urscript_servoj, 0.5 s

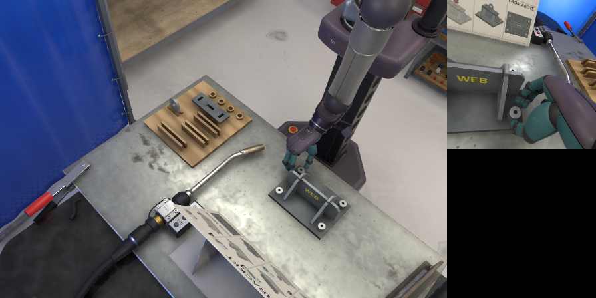R joints -25 62 -2 124 25 -47 32, 448 125 44, 14 25 -96, 90 -43 2, 29, tips 15 25 124, 24 69 125, 6 69 125, -10 41 65, -22 39 58. Torso joints 805. Base. Camera 1092 375 1072, -42 -37 -83, -70 71 3
servoj([-0.4384, 1.0834, -0.0291, 2.1707, 0.4305, -0.8119, 0.5652])
rq_move(178)
set_thumb([0.015, 0.025, 0.124])
set_index([0.024, 0.069, 0.125])
set_middle([0.006, 0.069, 0.125])
set_ring([-0.010, 0.041, 0.065])
set_little([-0.022, 0.039, 0.058])
set_torso([0.805])
set_base([0.000, 0.000, 0.0000])

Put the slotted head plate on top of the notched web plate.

servoj([-0.1388, 0.8892, -0.1516, 2.2831, -0.0378, -0.7233, 0.5091])
rq_move(86)
set_thumb([0.015, 0.007, 0.124])
set_index([0.024, 0.086, 0.125])
set_middle([0.006, 0.087, 0.125])
set_little([-0.022, 0.039, 0.059])
